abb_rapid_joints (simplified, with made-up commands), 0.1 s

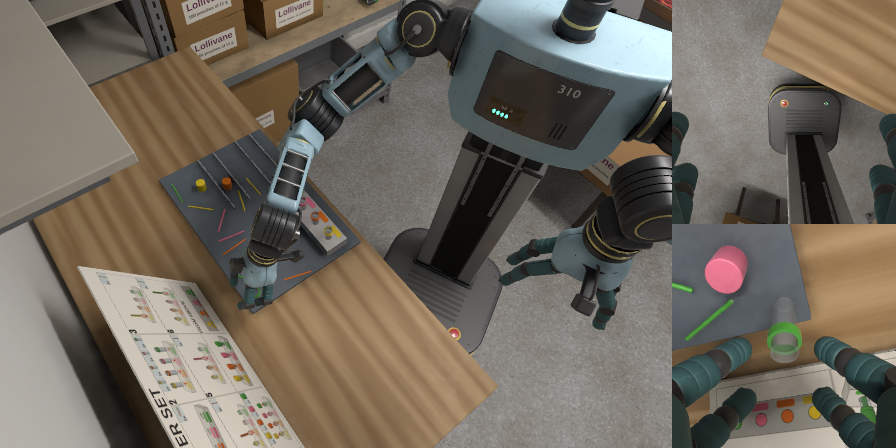R joints 29 37 -27 88 -153 89 148, 557 -354 72, 27 -21 -94, 63 77 0, 37, tips 19 -27 131, 19 26 131, -19 27 131, -19 -26 131. L joints 102 38 -76 102 -76 109 -22, 434 126 370, 0 0 -100, 0 -100 0, 112, tips 19 66 131, 19 -66 131, -19 -66 131, -19 66 131. Torso joints 783. Base. Camera 830 -38 965, -48 -22 -85, -48 88 4
T_ROB_R: MoveAbsJ [29.4,37.0,-26.8,87.8,-152.7,89.2,147.8], v10, fine, tool0;
T_ROB_R: g_MoveTo 36.9;
T_ROB_R: Set_thumb [18.6,-26.9,130.9];
T_ROB_R: Set_index [18.6,26.2,131.4];
T_ROB_R: Set_middle [-18.6,26.6,131.1];
T_ROB_R: Set_ring [-18.6,-26.4,130.8];
T_ROB_L: MoveAbsJ [102.1,37.5,-75.8,101.7,-75.5,108.8,-22.1], v10, fine, tool0;
T_ROB_L: g_MoveTo 111.7;
T_ROB_L: Set_thumb [18.6,66.1,131.0];
T_ROB_L: Set_index [18.6,-66.1,131.0];
T_ROB_L: Set_middle [-18.6,-66.1,131.0];
T_ROB_L: Set_ring [-18.6,66.2,131.0];
Set_torso [783.2];
Set_base [0.0,0.0,0.0];

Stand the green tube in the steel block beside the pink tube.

T_ROB_R: MoveAbsJ [29.0,36.8,-27.0,87.2,-153.0,88.2,147.9], v50, fine, tool0;
T_ROB_R: g_MoveTo 37.0;
T_ROB_R: Set_index [18.6,26.1,131.4];
T_ROB_R: Set_middle [-18.6,26.7,131.1];
